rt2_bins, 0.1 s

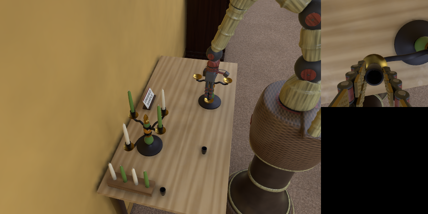R 458 -109 203, 0 0 -100, -7 -100 0, 28. Base. Camera 301 1000 1177, 28 -66 -70, -94 -35 -5

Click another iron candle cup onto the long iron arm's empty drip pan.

0 128 128 126 128 128 128 255 128 128 128
